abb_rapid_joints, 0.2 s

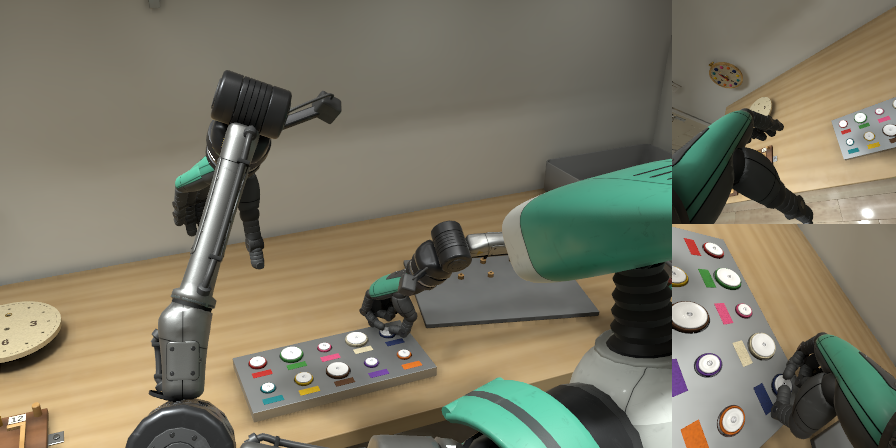R joints 99 39 -84 107 -122 69 -127, 572 -36 857, 0 1 -100, 94 34 1, 1, tips 17 35 104, 19 58 105, 6 44 71, -10 41 63, -22 40 57. L joints 121 59 -49 102 84 -115 38, 467 285 1185, 0 0 -100, -100 0 0, 96, tips 15 12 123, 21 -106 124, 4 -106 125, -13 -107 122, -28 -104 102. Torso joints 146. Base. Camera -242 613 1578, 75 -50 -44, -57 -82 -3
T_ROB_R: MoveAbsJ [99.1,38.6,-83.7,107.0,-122.1,69.3,-127.0], vmax, fine, tool0;
T_ROB_R: g_MoveTo 0.9;
T_ROB_R: Set_thumb [17.2,34.9,103.8];
T_ROB_R: Set_index [18.7,58.0,105.1];
T_ROB_R: Set_middle [6.3,43.5,71.2];
T_ROB_R: Set_ring [-9.7,41.4,63.2];
T_ROB_R: Set_little [-21.6,39.9,57.5];
T_ROB_L: MoveAbsJ [121.3,58.8,-48.8,101.8,83.8,-114.8,37.8], vmax, fine, tool0;
T_ROB_L: g_MoveTo 96.0;
T_ROB_L: Set_thumb [15.0,12.0,123.1];
T_ROB_L: Set_index [21.1,-105.7,124.2];
T_ROB_L: Set_middle [4.0,-106.2,125.3];
T_ROB_L: Set_ring [-12.5,-106.9,121.5];
T_ROB_L: Set_little [-28.1,-104.4,102.2];
Set_torso [146.4];
Set_base [0.0,0.0,0.0];

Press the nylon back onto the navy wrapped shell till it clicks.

T_ROB_R: MoveAbsJ [100.4,38.5,-83.4,107.0,-120.5,70.2,-127.4], vmax, fine, tool0;
T_ROB_R: g_MoveTo 22.2;
T_ROB_R: Set_thumb [16.7,18.9,107.3];
T_ROB_R: Set_index [15.8,76.8,108.4];
T_ROB_R: Set_middle [6.3,43.5,73.2];
T_ROB_R: Set_ring [-9.7,41.4,64.5];
T_ROB_R: Set_little [-21.5,39.9,58.6];
T_ROB_L: MoveAbsJ [121.2,58.9,-48.8,101.9,83.9,-114.8,37.9], vmax, fine, tool0;
Set_base [-0.1,-0.1,0.0];
